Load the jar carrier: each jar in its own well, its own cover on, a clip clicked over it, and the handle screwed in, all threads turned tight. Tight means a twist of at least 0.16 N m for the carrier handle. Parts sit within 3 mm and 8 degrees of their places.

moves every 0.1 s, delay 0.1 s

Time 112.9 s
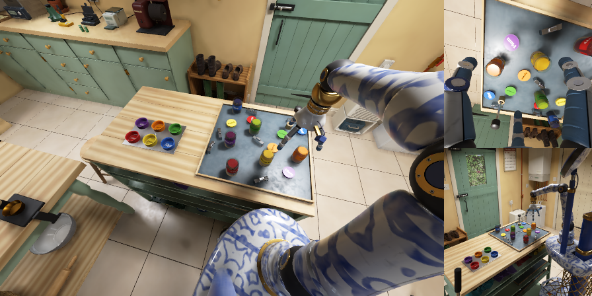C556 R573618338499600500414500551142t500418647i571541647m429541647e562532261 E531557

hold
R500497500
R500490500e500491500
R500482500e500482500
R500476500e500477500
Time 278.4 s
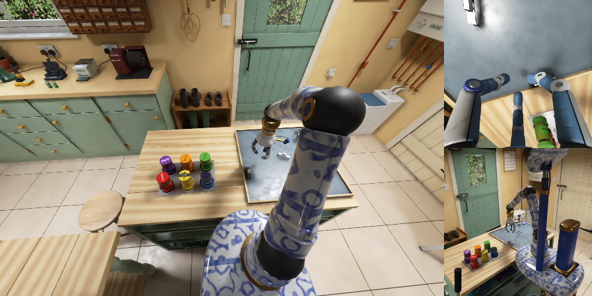C550 R557657375500600500426500433034t500475647i522512647m478513647e554545309 E496550

R552507517500507499500
R551508517501507500500
R550510516501507500500
R546511515500506500500
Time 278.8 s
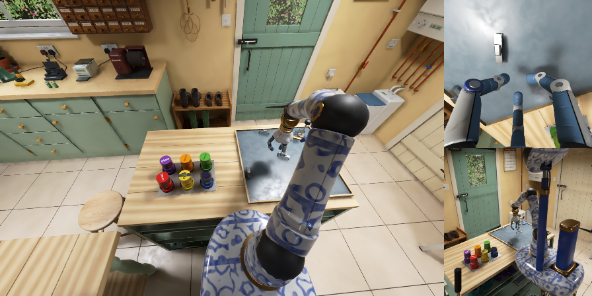C550 R579660382500600499420499440034t500475647i522512647m478513647e564552314 E496550

R534513512
R522514507501501499500
R509509503
R502503501
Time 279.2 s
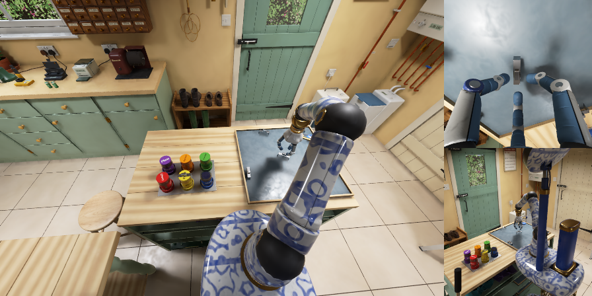C550 R592666386500600499417499444034t500475647i522512647m478513647e571561319 E496550

hold
hold
hold
R499507500500501500500
R500515500t500503500i497499500m502499500
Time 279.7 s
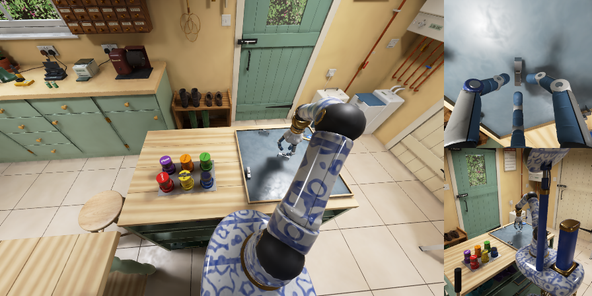C550 R592666386500600500417500444034t500475647i522512647m478513647e572561320 E496550

R500518500t500509500i492496500m507496500
R500516500t500503499i498499499m502499499
R499509499t500507497i491495496m509495496
Rt500504500i497498500m503498500
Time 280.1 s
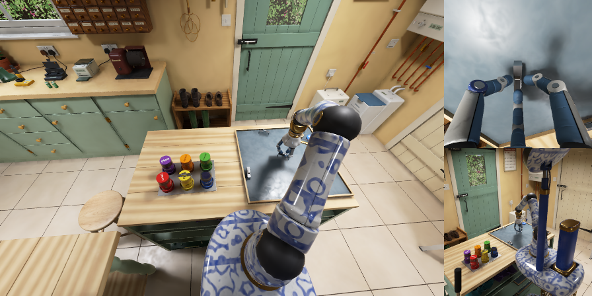C550 R592674386500600500417500445024t500481646i517510646m483510646e573564322 E496550

R500500500t500502501
Rt500501502i499499502m501499502
Rt500501500i499499500m501499500
Rt500508496i490494495m509495495
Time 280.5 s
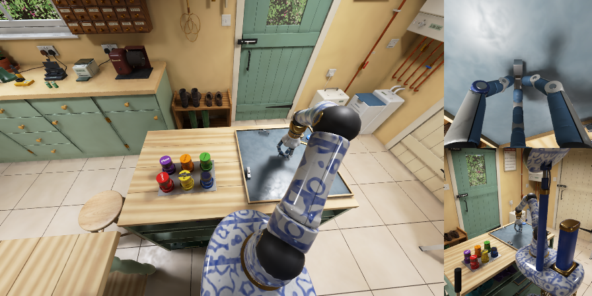C550 R592674386500600500417500445016t500484647i514508647m486508647e573564322 E496550

Rt500514493i483490490m517490490
Ri484491490
R500498500t500512494
R499490500t500512494i484491490
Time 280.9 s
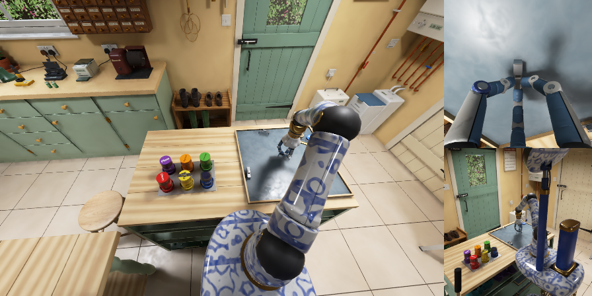C550 R592674386500600500417500445010t500487645i511507645m489506645e573564322 E496550

R497480499t500513494m515492491
R485476497i484490490m515491491e487483492
R471477496t500513493i484490489m516491490e481480492
R458479495500496500500i483489489e478479490
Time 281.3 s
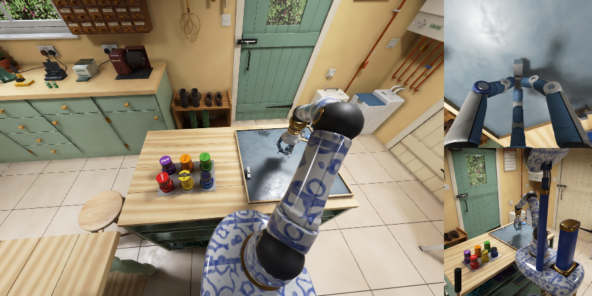C550 R587666385500600500417500445010t500487646i511507645m489506645e570560320 E496550

R451482493500492500500t500514493e477480489
R447484492500491501500e476483490
R445486492499492501500e477485491
R446488492499493500500
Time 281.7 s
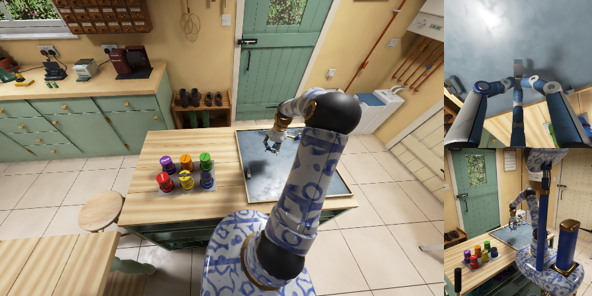C550 R567658383500600501423501436010t500487646i511507645m489507645e560551315 E496550

R446488493500494500500
R445488493500494501500
R445488493500493501500
R446489492500493501500
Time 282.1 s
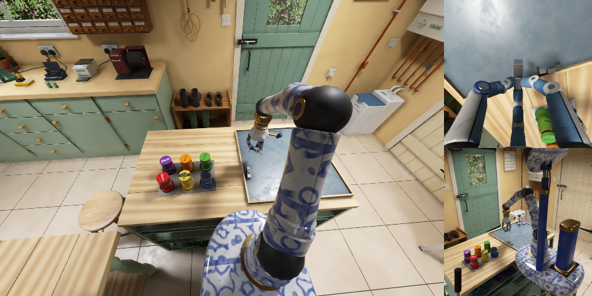C550 R543654379500600501429501429010t500487646i511507645m489507645e551546312 E496550

R445489492499493501500t500512493i484489489m515491491
R445488492499494500500
R445488493500494500500
R446488492500493501500
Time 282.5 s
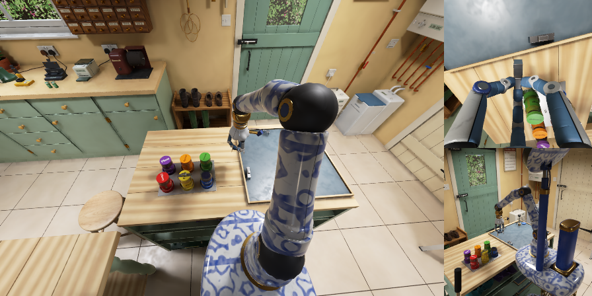C550 R520649376501600500437501423010t500487645i511507645m489506645e542544309 E496550

R446488493500493501500t500514493i483489489m516491491
R445489493500493501500
R445489493500494500500
R445489492500494500500
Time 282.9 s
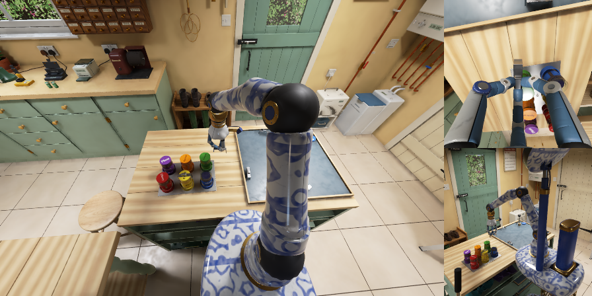C550 R497644373500600500445500417010t500487645i511507645m489506645e534544309 E496550

R445489492500493501500
R445492492500492501500
R446495492500492501500t500512493i485490490m514492491
R450503493500493501500
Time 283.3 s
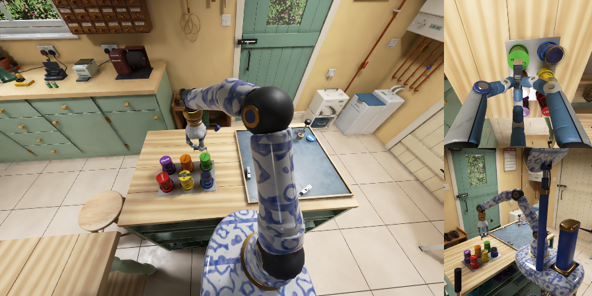C550 R473640369500600500454500411010t500487645i511507645m489507645e525547312 E496550

R457510494500495500500
R471516496t500513493i484489489
R485518498t500514493i483489489m515491490
R495512499
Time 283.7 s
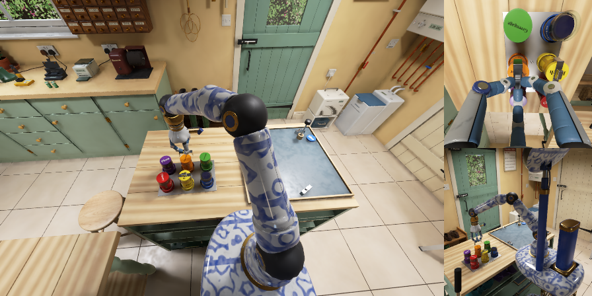C550 R458645367501600500459500409010t500487645i511506645m489506645e516553316 E496550

hold
hold
hold
hold
hold
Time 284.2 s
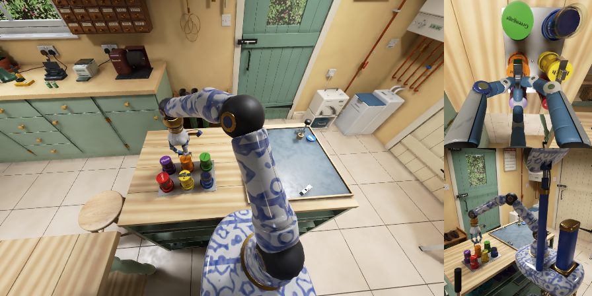C550 R457647367500600500459500409010t500487645i511506645m489506645e514554317 E496550

R498504500501500498500
R496508499501500497500
R496511499
R499512500500500499500
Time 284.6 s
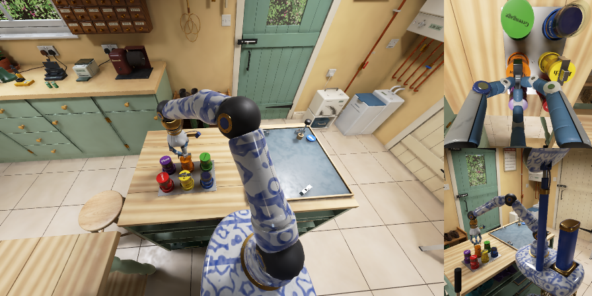C550 R456649367503600501459502409010t500487645i511506645m489506645e513555318 E496550

R500513500
R500513500
R500511500
R500509500
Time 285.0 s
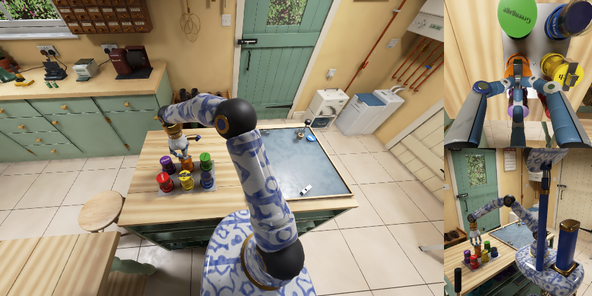C550 R456655367503600501459502409010t500487645i511506645m489506645e511558319 E496550

R500509500
R500510500
R500513500
R500515500i482491489m516491490
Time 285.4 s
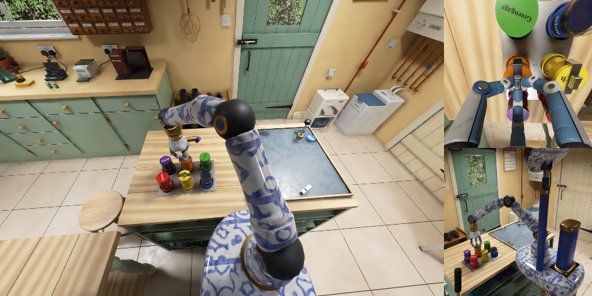C550 R455657367503600501459502409009t500487645i511506645m489506644e510559320 E496550

R501511500
R501505501
R501501501
R501498500
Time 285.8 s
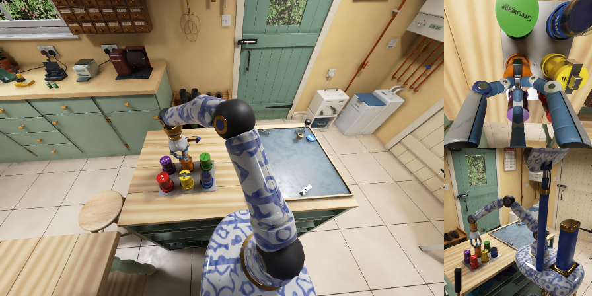C550 R455656367503600501459502409009t500487645i512506644m490506644e510559320 E496550

R501494500
R500492500
R500492500
hold
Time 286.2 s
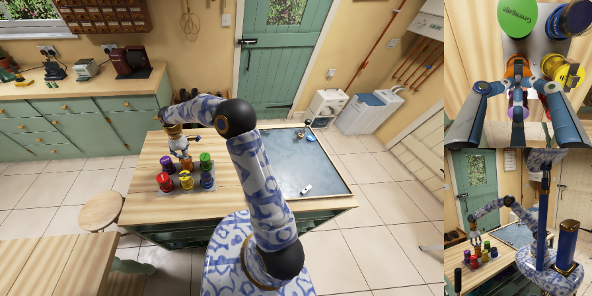C550 R455654367503600501459502409009t500487645i511507645m489506644e511558319 E496550

Rt500513493i482489489
hold
R500500500
R500503500
R500506500t500510495i486491492m513493493
Rt500503499i495497498m504498498
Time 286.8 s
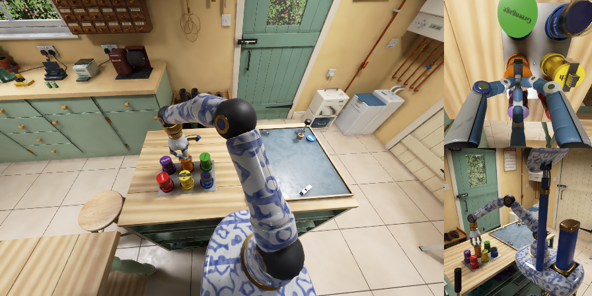C550 R456655367503600501459502409009t500487646i511506645m489506644e511558319 E496550

Rt500499500i500501500m499500500
R500498499i501501500m499501500
R500498500t500499499i501501499m499501499
Rt500498499i502501499m499501499
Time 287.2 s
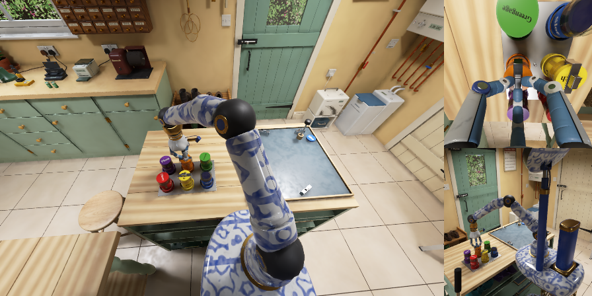C550 R455656367503600501459502409013t500485646i513508646m488507645e511558320 E496550

Rt500494500i505503500m495503500
Rt500493501i506503501m494504502
Rm494503502
R501498499t500497501i504502501m496502502
